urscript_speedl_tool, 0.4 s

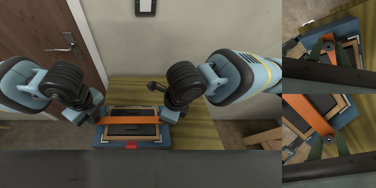R 98 385 159, 0 100 0, 44 0 90, 31. L -173 385 160, 0 100 0, 55 0 84, 31. Base. Head 0 54. Camera 515, 0 81 58, 100 0 0

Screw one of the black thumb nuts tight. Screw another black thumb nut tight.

speedl(in_tool([0.000, 0.000, 0.000, 0.00, 0.00, -0.01]), a=5) # right
rq_move(255) # right
speedl(in_tool([0.000, 0.000, 0.000, 0.00, 0.00, -0.01]), a=5) # left
rq_move(254) # left
set_base([0.000, 0.000, 0.000])
set_head([0.00, 0.00])
